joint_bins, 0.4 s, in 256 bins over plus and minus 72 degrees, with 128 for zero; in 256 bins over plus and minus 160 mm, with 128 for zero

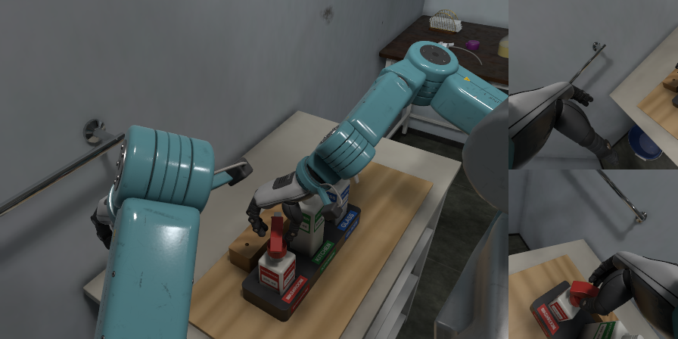R joints 120 12 -93 109 70 -76 81, 476 59 190, 1 1 -100, 93 36 1, 35, tips 14 22 124, 19 72 125, 4 72 126. L joints 128 65 -70 110 89 -101 44, 476 317 358, 0 0 -100, -100 0 0, 96, tips 15 12 123, 21 -106 124, 4 -106 125. Torso joints 212. Base. Camera 135 484 764, 53 -58 -62, -76 -65 -4

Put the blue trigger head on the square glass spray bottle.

129 128 129 127 129 127 127 88 128 128 128 128 128 128 128 128 128 128 128 128 128 128 128 128 255 128 128 128 128 128 128 128 128 128 128 128 128 128
